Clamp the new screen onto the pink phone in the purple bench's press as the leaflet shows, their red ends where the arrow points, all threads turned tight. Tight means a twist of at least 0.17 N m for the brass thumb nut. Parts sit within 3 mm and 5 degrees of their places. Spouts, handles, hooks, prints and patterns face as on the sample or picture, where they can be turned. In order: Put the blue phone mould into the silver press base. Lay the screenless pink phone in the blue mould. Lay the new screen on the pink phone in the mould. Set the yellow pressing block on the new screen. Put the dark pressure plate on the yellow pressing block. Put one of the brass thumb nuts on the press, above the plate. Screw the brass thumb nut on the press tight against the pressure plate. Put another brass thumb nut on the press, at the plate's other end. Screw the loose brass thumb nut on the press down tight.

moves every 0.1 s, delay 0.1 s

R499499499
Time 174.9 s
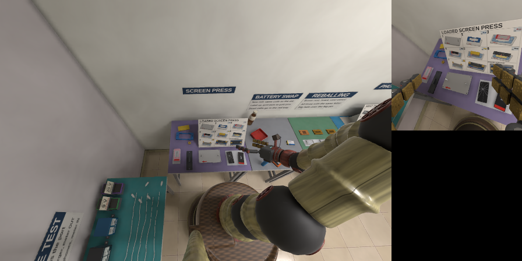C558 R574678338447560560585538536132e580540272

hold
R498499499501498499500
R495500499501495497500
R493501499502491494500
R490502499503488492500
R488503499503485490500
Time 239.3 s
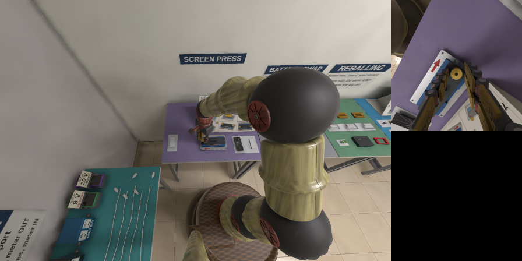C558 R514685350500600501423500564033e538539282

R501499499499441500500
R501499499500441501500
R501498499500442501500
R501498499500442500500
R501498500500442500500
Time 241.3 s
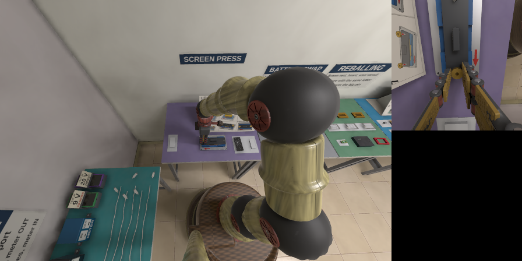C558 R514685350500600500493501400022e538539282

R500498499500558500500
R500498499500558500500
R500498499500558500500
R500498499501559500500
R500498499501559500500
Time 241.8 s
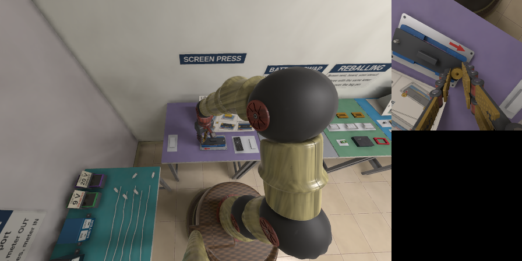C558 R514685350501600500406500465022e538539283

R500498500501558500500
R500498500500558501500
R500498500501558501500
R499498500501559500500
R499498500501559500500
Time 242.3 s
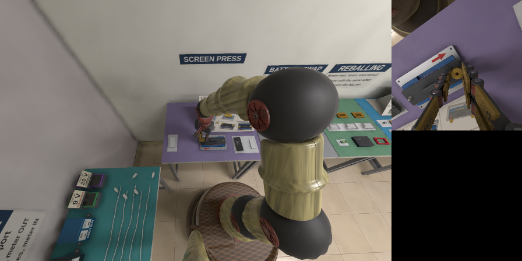C558 R514685350500600500423500563022e538539283

R500498500500558500500
R500498500501558501500
R500498500501558500500
R500498501501559500500
R500498501501559500511
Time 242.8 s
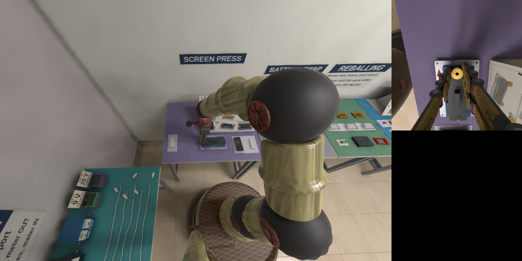C558 R514685350500600500516500599022e538539283

R500498501501559500500
R500498501501554500500
R501498500501535500500
R501498499500514500500
hold
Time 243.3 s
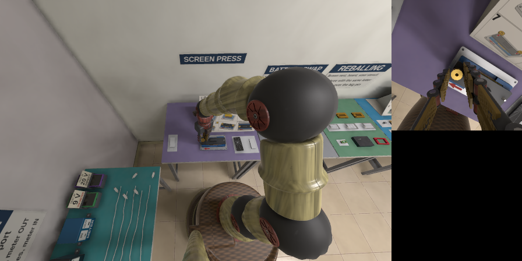C558 R514685350500600500584500554033e538539283

hold
hold
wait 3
R501498498
hold
hold
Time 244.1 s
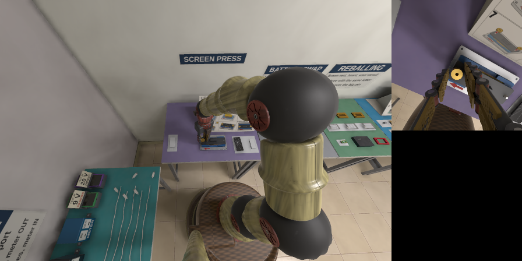C558 R514685350500600500584500554033e538539282

hold
R501499500500477500500
R501499500500454501500
R501499499500442501500
R501498499500442500500
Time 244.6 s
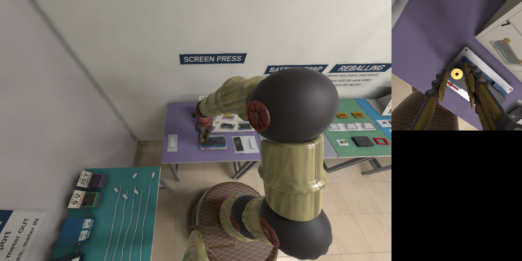C558 R514685350500600500555500583033e538539282

R501498499500442500500
R501498500500442501500
R501499499500441501500
R501499499500441500500
R501498499500442500500
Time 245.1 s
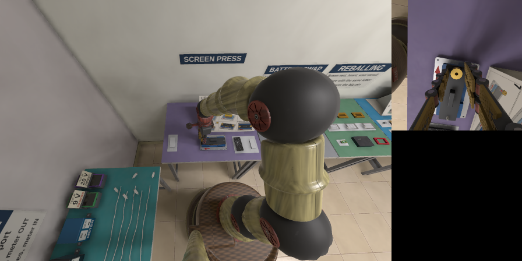C558 R514685350500600500455500589033e538539282

R501498500500442500500
R501498500500442500500
R501499499500441500500
R501499499500441501500
R501498499500442501500
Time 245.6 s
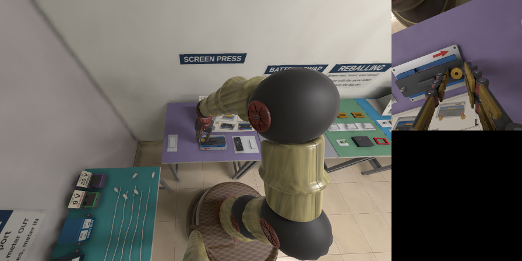C558 R514685350500600500400500506033e538539282

R501498499500442500500
R500498499500442500500
R500499499500442500500
R501499500500442500500
R501499500500441500500
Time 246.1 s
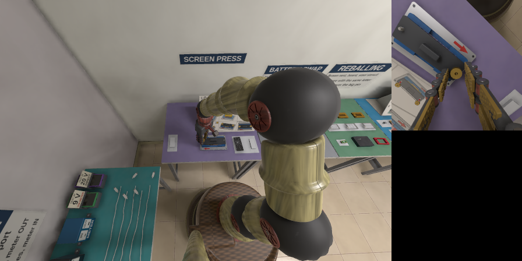C558 R514685350500600500436500424033e538539282

R501498500500441500500
R501498499500442500500
R501498499500442500485
R501499499500442500500
R501499499500449501500
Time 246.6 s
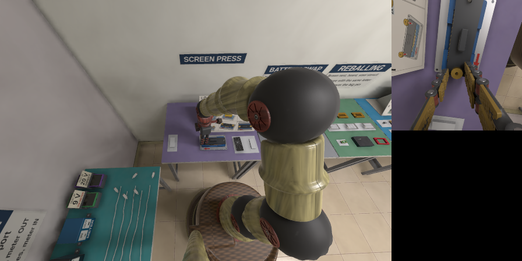C558 R514685350500600500543500410033e538539282

R501499499500488500500
R501498499500530500500
R501498499500553500500
R501498499500559500500
R501498499500559500500
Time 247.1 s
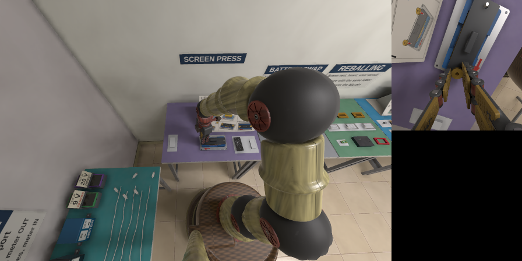C558 R514685350500600500535500406022e538539282

R501498498500559500500
R500498498500558500500
R500498499500558500500
R500498499500559500500
R500498499500559500500
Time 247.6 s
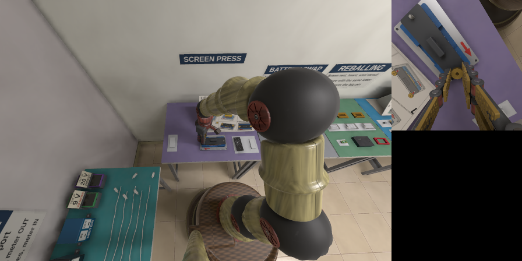C558 R514685350500600500436500423022e538539282

R500498499500558500500
R500498499501558500500
R500498499501559500500
R500498499500559500500
R500498499500558500500
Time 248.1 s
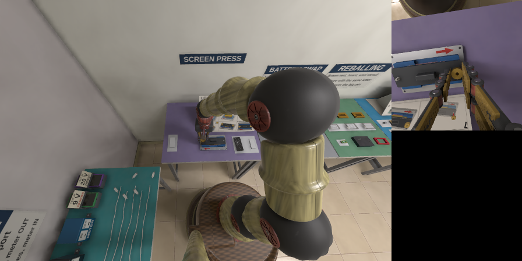C558 R514685350500600500404500527022e538539282

R500498500500558500500
R500498500501558500500
R500498500501559500500
R500498500501559500500
R500498500501558500500
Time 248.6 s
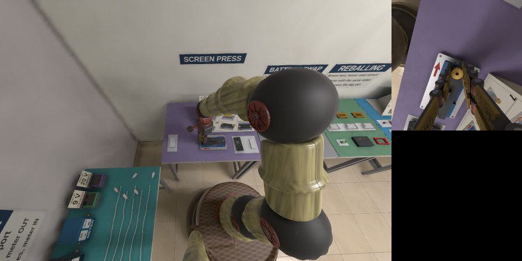C558 R514685350501600500465500594022e538539283

R500497500501558500500
R501497500501558500511
R501497500501559500500
R501497500501555500500
R501497500501535500500
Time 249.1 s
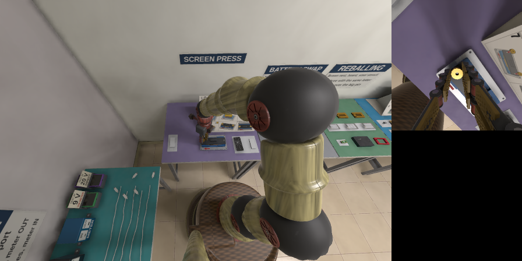C558 R514685350500600500563500578022e538539283

R501498499500514500500
hold
R501499499
hold
hold
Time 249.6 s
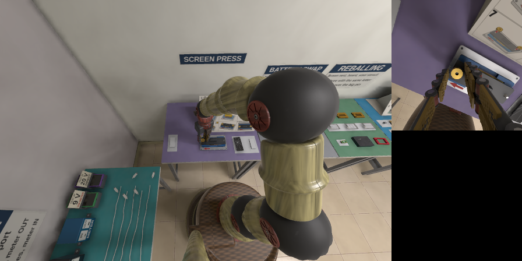C558 R514685350500600500584500554033e538539282

R501498499501477500500
R501499499500453500500
R500499499500442501500
R500499500500442501500
R501498499500442500500
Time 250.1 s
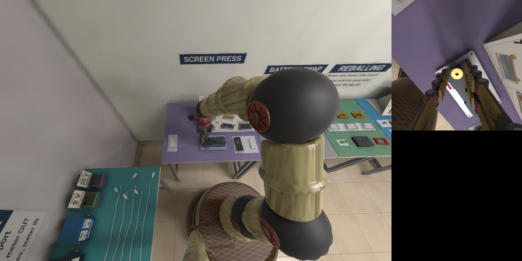C558 R514685350500600500527500596033e538539282

R501498499500441500500
R501498499500441500500
R501498500500442501500
R501498500500442500500
R501499500500442500500
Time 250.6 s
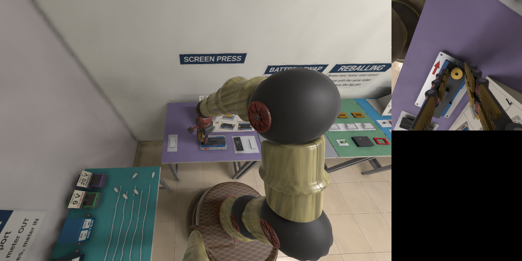C558 R514685350500600500430500572033e538539282

R501499499500442500500
R501499499499442500500
R501498499500441500500
R501498499500441500500
R501498499500442501500
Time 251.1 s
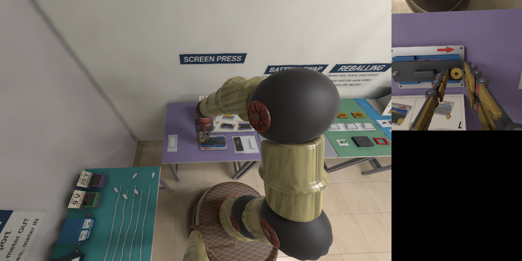C558 R514685350500600500401500486033e538539282

R501498500500442500500
R501499500500442500500
R500499499500441500500
R501499499500441500500
R501498499500442500500
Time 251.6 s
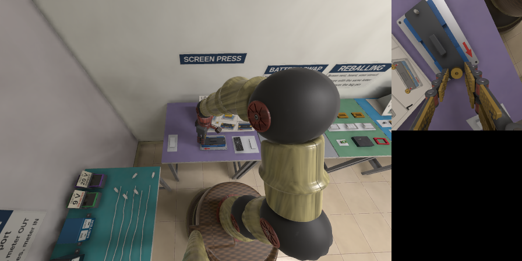C558 R514685350500600500463500407033e538539282

R501498499500442500500
R501498499500442500485
R501499499500442500500
R501499499500449500500
R500499500500488500500
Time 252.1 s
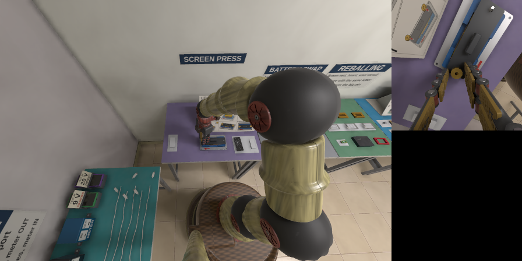C558 R514685350500600500560500420033e538539282

R500498500500530500500
R501498499500553500500
R501498499500558500500
R501498499500559500500
R501498499500559500500
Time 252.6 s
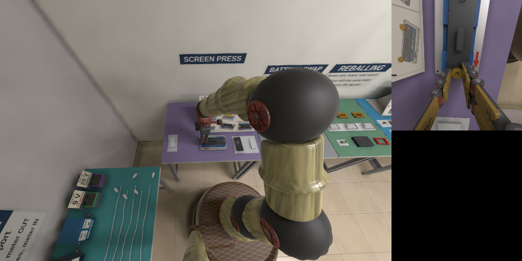C558 R514685350500600500504500400022e538539282

R501498498500559500500
R501498498500559500500
R501498498500558500500
R500498498500558500500
R500498498500558500500
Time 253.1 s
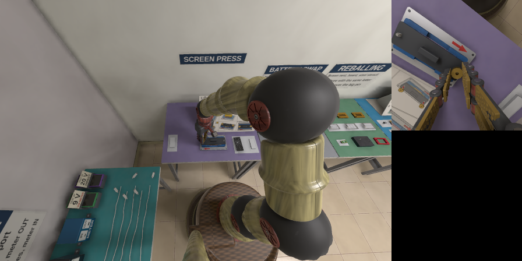C558 R514685350500600500410500456022e538539282

R500498499500559500500
R500498499500559500500
R500498499501559500500
R500498499501558500500
R500498499500558500500
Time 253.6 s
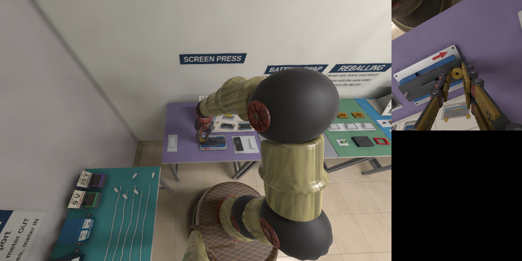C558 R514685350501600500417500555022e538539282

R500498499500558501500
R500498500500559500500
R500498500501559500500
R500498500501558500500
R500498500501558500500
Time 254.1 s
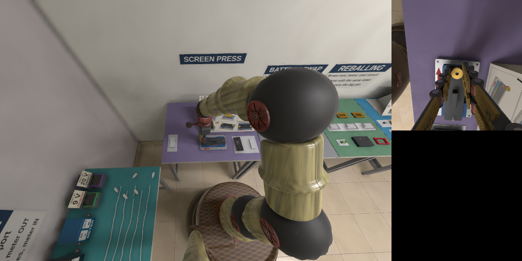C558 R514685350500600500496500600022e538539283

R500498500501558500511
R501497500501559500500
R501497500501555500500
R501497500500535500500
R501497500500514500500
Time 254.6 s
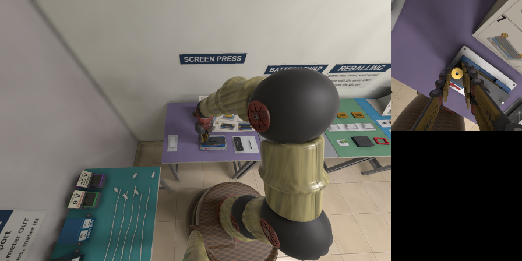C558 R514685350500600500581500558022e538539282

hold
hold
hold
hold
R501499499500476500500
R501499499500453500500
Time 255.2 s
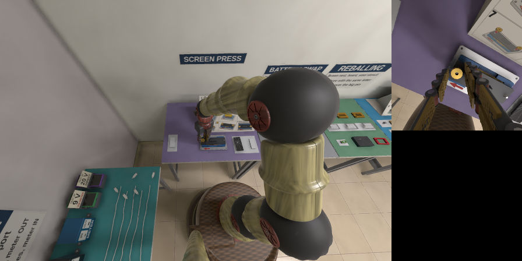C558 R514685350500600500583500556033e538539282

R501499499500442501500
R501498499500442501500
R501498499500442501500
R501498499500442500500
R501499499500442500500
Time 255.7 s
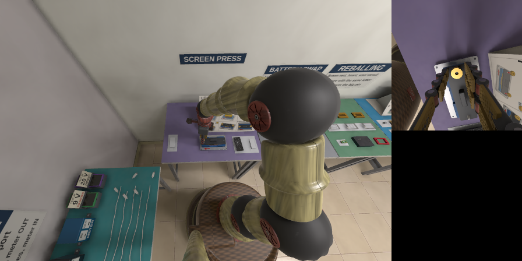C558 R514685350500600500506500600033e538539282

R500499500500442500500
R501498500500441500500
R501498499500441501500
R501498499500442501500
R501499499500442500500
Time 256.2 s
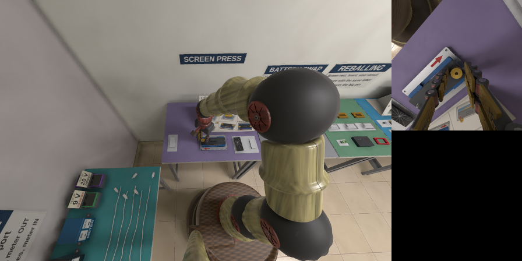C558 R514685350500600500417500555033e538539282

R501499500500442500500
R501499499500442500500
R501498500500442500500
R501498499500441500500
R500498499500441500500
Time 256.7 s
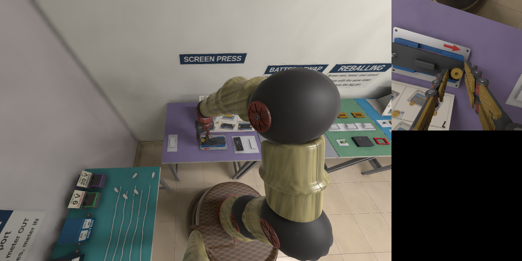C558 R514685350500600500415500447033e538539282

R501499499500442500500
R501498500500442500500
R501498499500442500500
R500498499500441500500
R501499499500441500485
